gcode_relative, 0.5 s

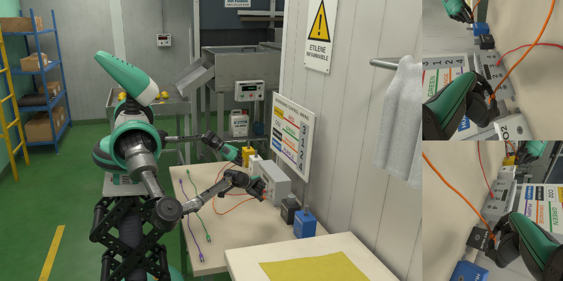R 552 -236 129, 68 -27 -68, 31 95 -6, 3, tips 19 34 107, 18 59 108, 6 45 63, -10 43 56, -22 42 50. L 557 129 128, 69 23 -69, -30 95 2, 3, tips 18 -34 107, 18 -59 108, 6 -45 63, -10 -43 56, -22 -42 51. Base. Camera 52 -1428 879, 21 91 -35, 97 -22 -1

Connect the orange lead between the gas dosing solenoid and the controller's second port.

T1 G91 G1 X33.1 Y2.0 Z-36.4 A2.9 B0.4 C14.6 S0.0
T2 G91 G1 X31.7 Y-82.5 Z-38.8 A-0.2 B1.3 C-15.2 S0.0
